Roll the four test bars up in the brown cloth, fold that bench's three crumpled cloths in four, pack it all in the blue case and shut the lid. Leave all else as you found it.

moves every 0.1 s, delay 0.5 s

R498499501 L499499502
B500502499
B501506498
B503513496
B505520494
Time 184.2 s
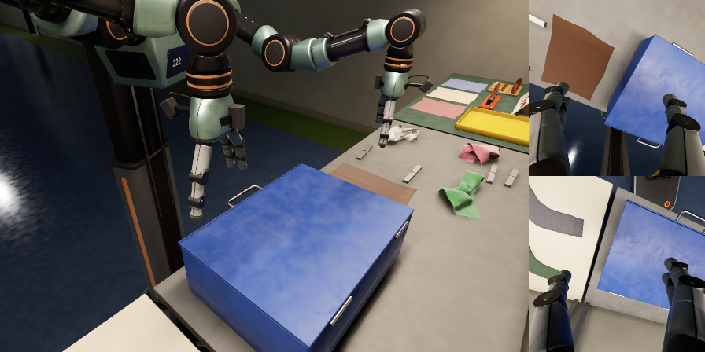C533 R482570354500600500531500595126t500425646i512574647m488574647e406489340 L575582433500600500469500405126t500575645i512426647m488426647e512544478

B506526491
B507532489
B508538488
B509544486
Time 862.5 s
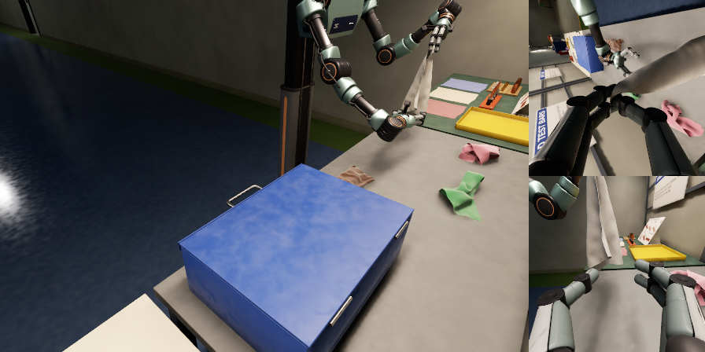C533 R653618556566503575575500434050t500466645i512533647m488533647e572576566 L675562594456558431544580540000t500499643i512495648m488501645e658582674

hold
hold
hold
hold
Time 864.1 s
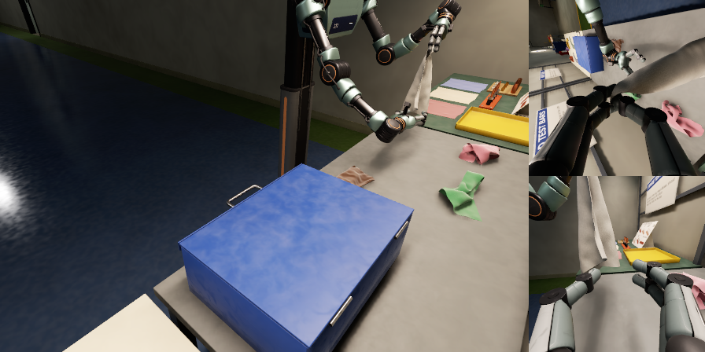C533 R656619561573496569569499427040t500471645i512528646m488528646e566584574 L675562595456558431544580540000t500499643i512495648m488501645e658582674

hold
R499499503501502499500
hold
hold
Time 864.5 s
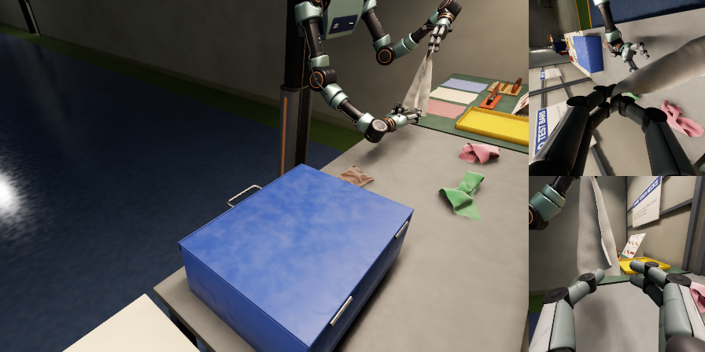C533 R655619567581483556556500417038t500472645i512527646m488527646e556592586 L675562595456558432544580540000t500499643i512495648m488501645e658582674

hold
hold
hold
hold
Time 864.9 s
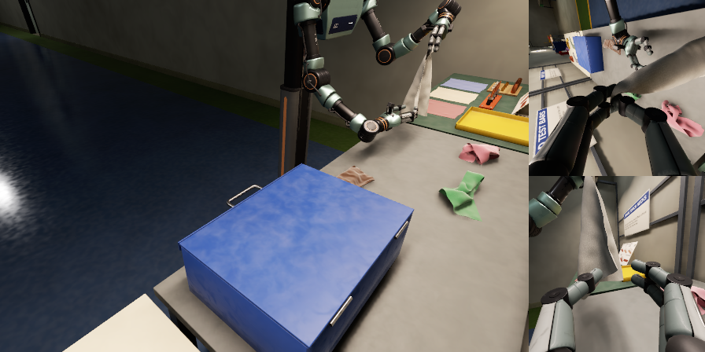C533 R654618570584478550551500414040t500471645i512528646m488528647e554593590 L675562595456558431544580540000t500499643i512495648m488501645e658582674

hold
hold
hold
hold
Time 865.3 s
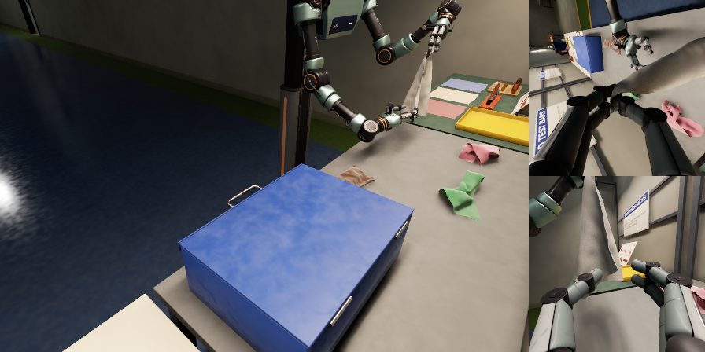C533 R654618570584478550551500414040t500471645i512528646m488528647e554593590 L675562595456558431544580540000t500499643i512495648m488501645e658582674

R505497505
R511494509t500506499i500496500m500496499
R515493511t500503500i500497500m500497500
R514494511t500507498i500495499m500494499
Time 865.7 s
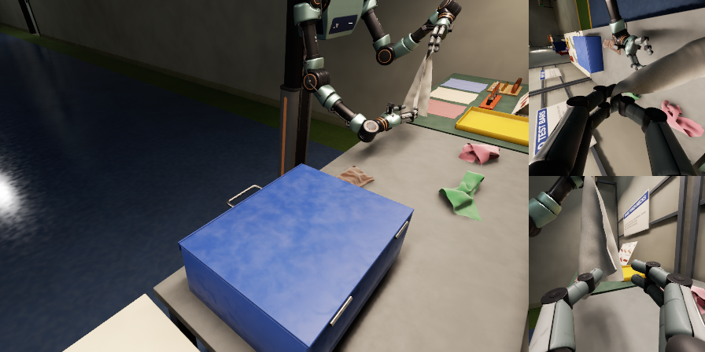C533 R654618570584478550551500414040t500471645i512528646m488528647e554593590 L675562595456558431544580540000t500499643i512495648m488501645e658582674

R514494511t500500501i500499500m500499500
R512494510
R507495507i500501501
Rt500499500
hold
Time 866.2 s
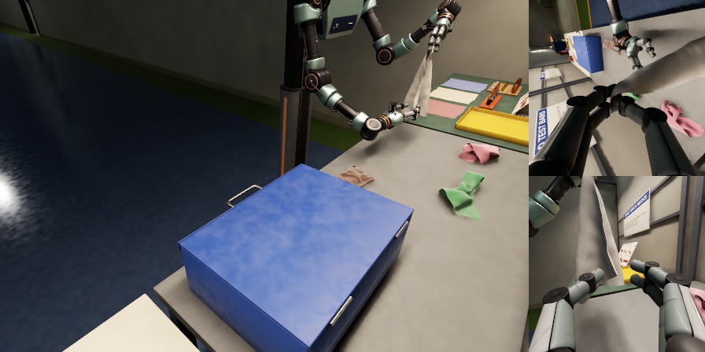C533 R658617573584478550551500414034t500475645i512525646m488525646e557593592 L675562595456558431544580540000t500499643i512495648m488501645e658582674

hold
Rt500505500i500496500m500497501
Ri500495500m500496501
Rt500505500i500495500m500496500
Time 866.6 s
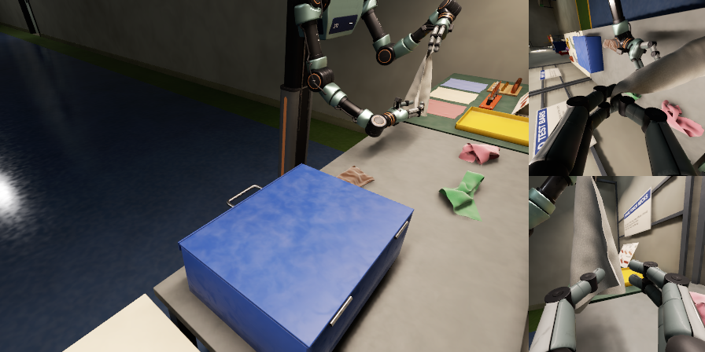C533 R663615577584478550551500414033t500474646i512525646m488524646e559593594 L675562595456558431544580540000t500499643i512495648m488501645e658582674

Rt500505500i500495500m500494500
Rt500505500i500495500m500494500
Rt500505500i500495500
Rt500505500i500495500m500494500
Rt500505500i500495500m500494500
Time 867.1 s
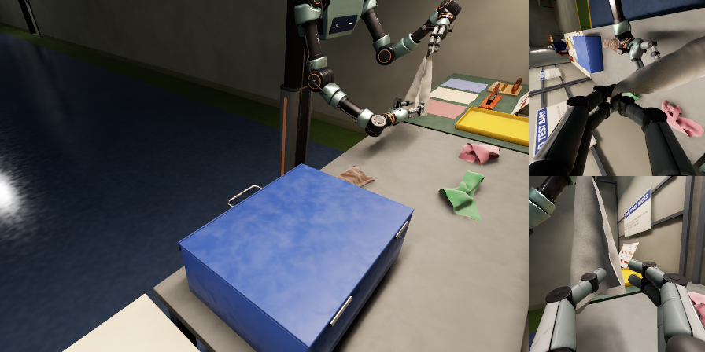C533 R663615577584478550551500414027t500478645i512522647m488522647e559593594 L675562595456558431544580540000t500499643i512495648m488501645e658582674

Rt500505500i500495500m500494500
Rt500505500i500494500m500494500
Rt500505500i500494500m500494500
Rt500505500i500494500m500494500
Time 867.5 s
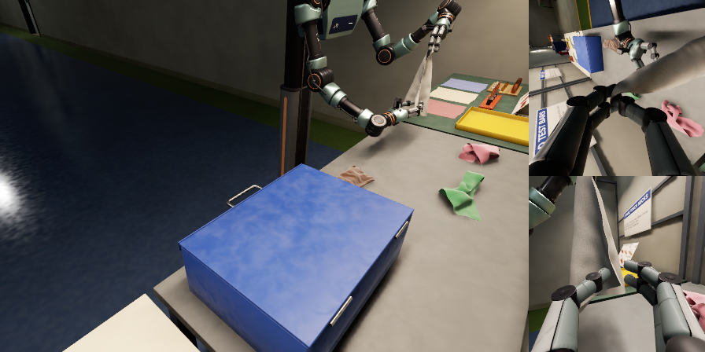C533 R663615577584478550551500414015t500484645i512516647m488516647e559593594 L675562595456558431544580540000t500499643i512495648m488501645e658582674

Rt500505500i500494500m500494500
Rt500505500i500494500m500493500
Rt500506499i500493499
Rt500509496i500493497m500491496
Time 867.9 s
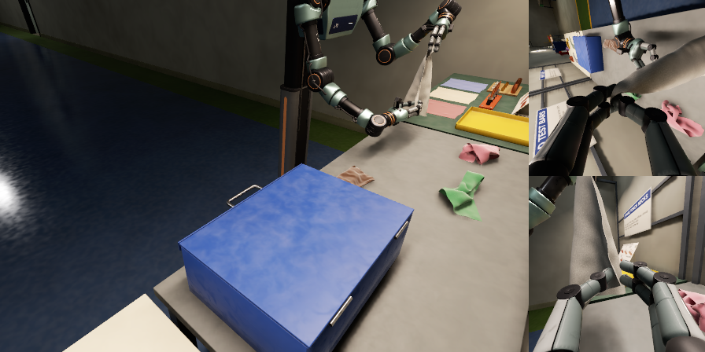C533 R663615577584478550551500414003t500490645i512510647m488510647e559593594 L675562595456558431544580540000t500499643i512495648m488501645e658582674

Rt500522488i500483491m500481490
Rt500532480i500475486m500472484
Rt500533478i500475485m500472483
Rt500531479
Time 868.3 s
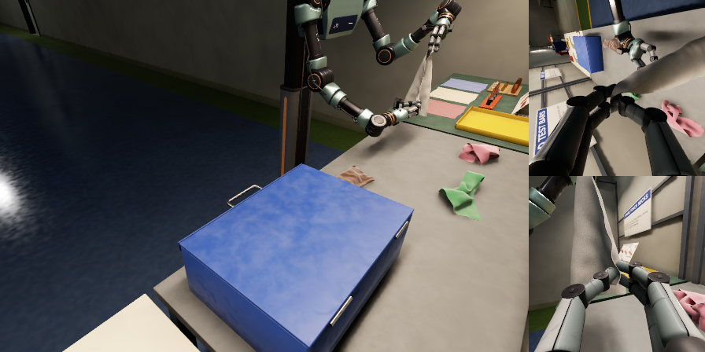C533 R663615577584478550551500414000t500492647i512506648m488507649e559593594 L675562595456558431544580540000t500499643i512495648m488501645e658582674

hold
Rt500527481m500475485
Ri500478487
R500499501
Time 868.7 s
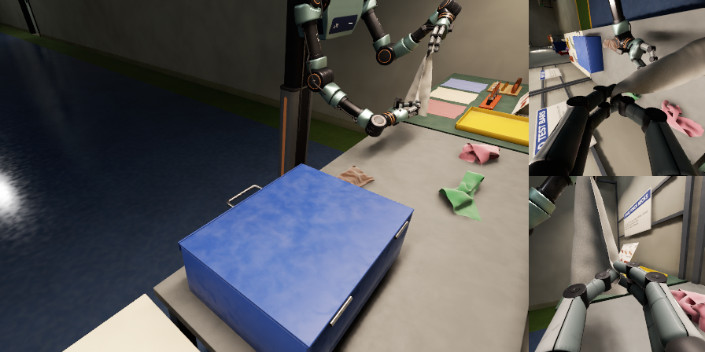C533 R663615577584478550551500414000t500496645i512501646m488504648e559593594 L675562595456558431544580540000t500499643i512495648m488501645e658582674

hold
hold
hold
hold
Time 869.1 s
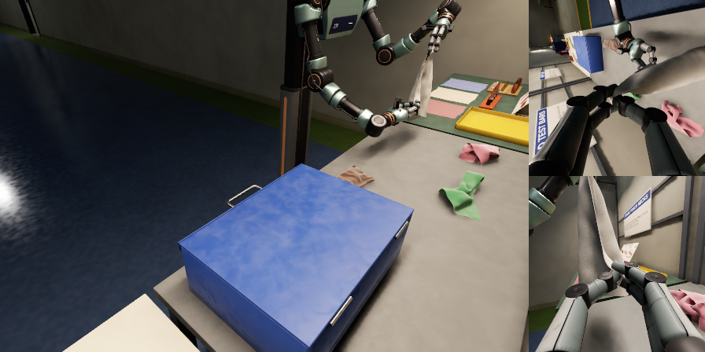C533 R663615576584477550551500414000t500499644i512501645m488503647e559593594 L675562594456558431544580540000t500499643i512495648m488501645e658582674

hold
R495495498498499502500 L500499503503497505500
R492491494496498505500 L502499505506494509500
R490488493495497506500 L503499506508492511500
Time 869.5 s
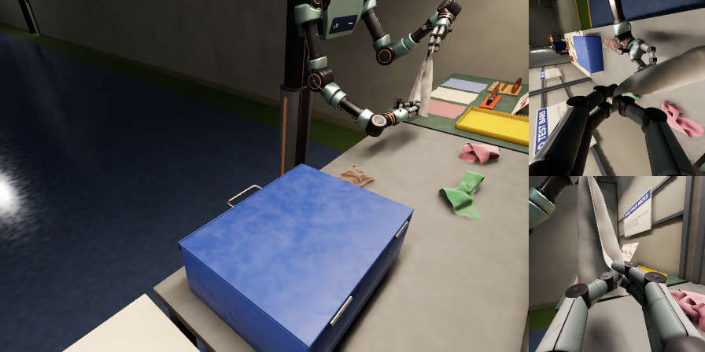C533 R663615577584478550551500414000t500499644i512501645m488503647e559593594 L675562595456558431544580540000t500499643i512495648m488501645e658582674

R490488493495497506500 L502500507508492511500
R490489493495497506500 L502500507508492512500
R491488492495497505500 L503500506508492512500
R491487493495497505500 L503500506508492512500
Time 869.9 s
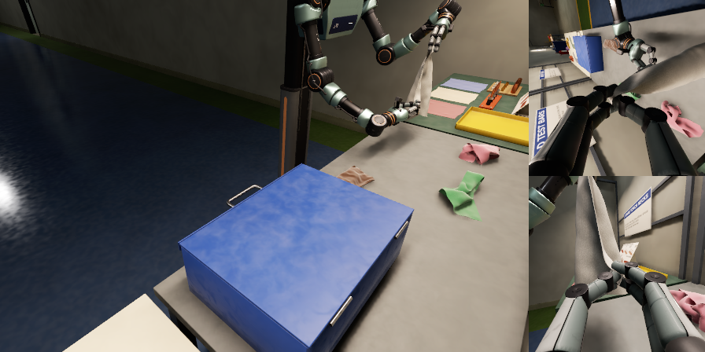C533 R662614576584480551552500414000t500499644i512501646m488503647e557594594 L675562595456558432539581544000t500499643i512495648m488502645e659582675

R491487493495497506500 L503502506508492511500
R491485493495497506500 L503503506508492512500
R491485494495497506500 L503503506507492512500
R490485494495496505500 L503503506508492511500
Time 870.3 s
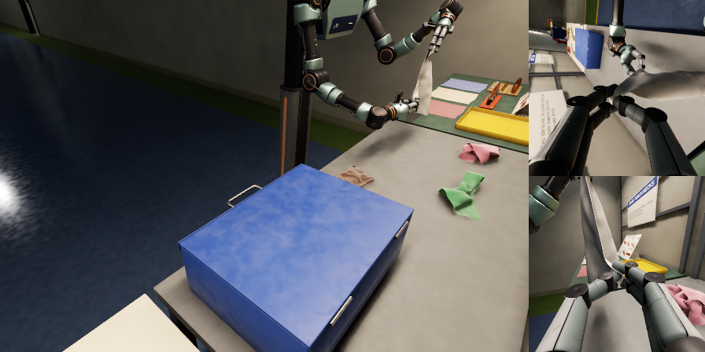C533 R658610573583492555555498417000t500499644i512502647m488503647e553594592 L677562598454558433519580557000t500499643i512495647m488502645e661581678

R490484494495496505500 L502504506508492512500
R491485494495497506500 L502504506508493512500
R492484494495497506500 L502505506508493511500
R493484495495497505500 L502504505507492511500
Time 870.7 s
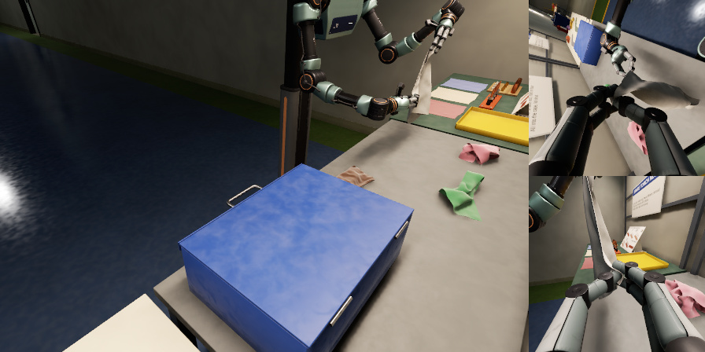C533 R655605569581503559559497419000t500499644i512501647m488503647e549594589 L678564600451558435499574567000t500499643i512496647m488502645e663581681

R493483496495497505500 L501506504507492512500
R493483496495497506500 L501506504508492512500
R493482496495497506500 L500506504508492511500
R493482496495497506500 L500506503508492511500
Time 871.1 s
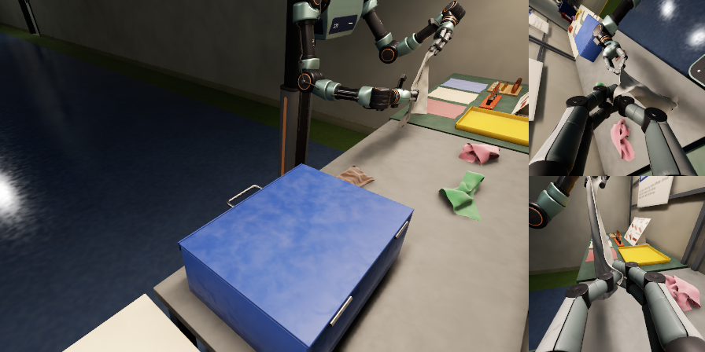C533 R651599567577514562563497422000t500499644i512502647m488503647e547592584 L680566602449557436479564574000t500499643i512496647m488502645e664581683

R493482497496497505500 L500506503508492512500
R494483498495497506500 L500506503508492512500
R495483498495497506500 L500506503508492512500
R496483499495496506500 L499505502507492512500
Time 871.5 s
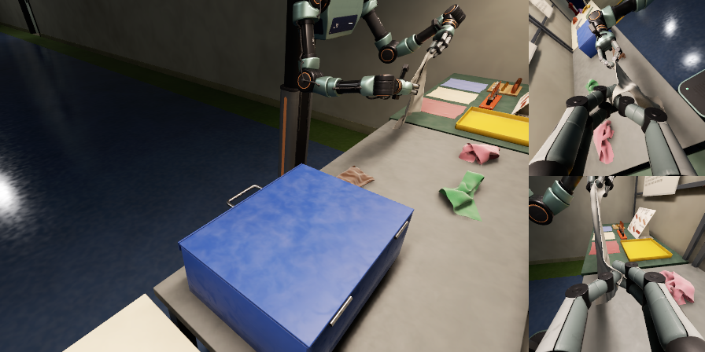C533 R648593564573525564566497425000t500499644i512502647m488503647e547591579 L681568603447555436460551576000t500499643i512496647m488502645e664581686

R496483500495496506500 L499505501508492512500
R496483500495496505500 L498505501508492511500
R496484500495496505500 L497504501508492511500
R496484500495497506500 L497504501507492511500
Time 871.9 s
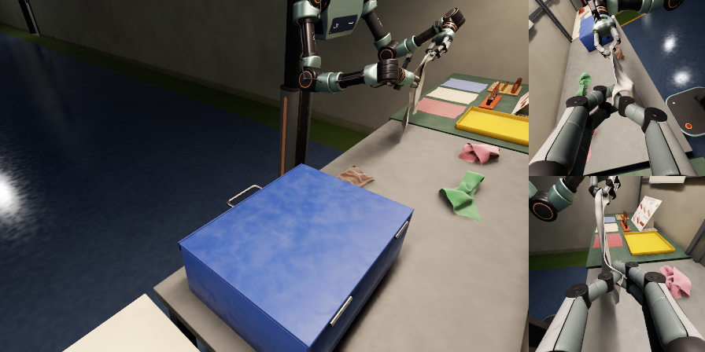C533 R646586563568536564569498428000t500499644i512502646m488503647e549588575 L681571604445554436444534576000t500499642i512496647m488502645e663582688

R496485500495497506500 L498504501507493511500
R497490500 L499503501505496507500
hold
Li500525486
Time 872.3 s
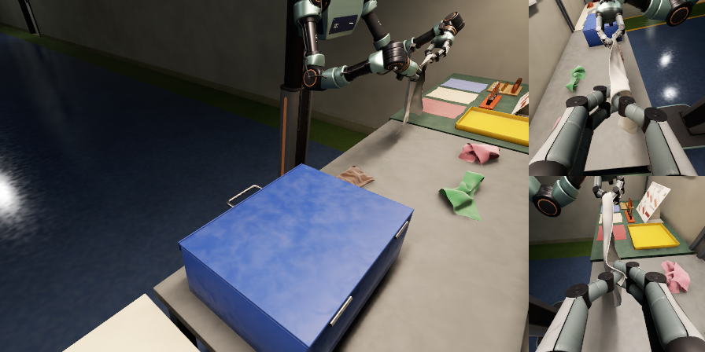C533 R644580562561546565573499432000t500500643i512503647m488503647e554586571 L681574604444552435431514571000t500498642i512496647m488502645e662583689

hold
hold
hold
hold
